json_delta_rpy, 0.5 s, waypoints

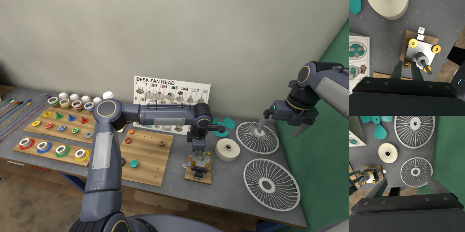R 465 -281 283, 0 0 -100, -1 -100 0, 110. L 441 -5 111, 0 0 -100, -99 -15 0, 25. Base. Camera 53 15 712, 69 14 -71, 19 -98 0

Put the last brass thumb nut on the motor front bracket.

{"right": {"position": {"x": -0.2, "y": 0.5, "z": 0.3}, "rotation": {"roll": 0.0, "pitch": 0.0, "yaw": 0.5}}, "left": {"position": {"x": 0.1, "y": 0.8, "z": 0.5}, "rotation": {"roll": 0.1, "pitch": 0.1, "yaw": 64.3}}, "base": {"forward": 1.0, "left": 0.0, "turn_left": 0.0}}
